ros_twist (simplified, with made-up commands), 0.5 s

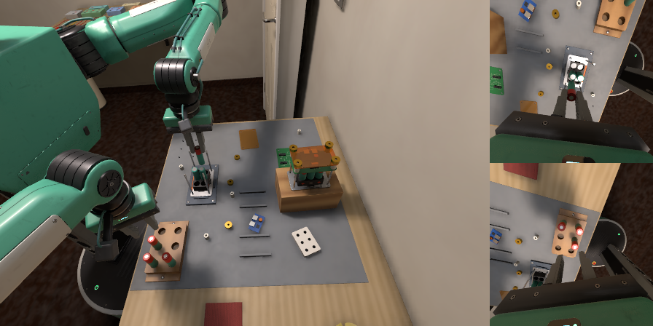R 410 -128 133, -4 9 -100, -77 -64 -2, 31. L 440 117 145, 1 -3 -100, -96 -27 0, 17. Base. Camera 707 -286 592, -21 63 -75, 97 24 -7

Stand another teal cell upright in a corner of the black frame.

right_twist: {linear: {x: -0.016, y: -0.008, z: -0.064}, angular: {x: -0.12, y: -0.11, z: 0.05}}
right_gripper: {position: 0.031}
left_twist: {linear: {x: -0.002, y: 0.002, z: -0.069}, angular: {x: 0.06, y: 0.01, z: -0.02}}
left_gripper: {position: 0.000}
cmd_vel: {linear: {x: 0.000, y: 0.000}, angular: {z: 0.000}}
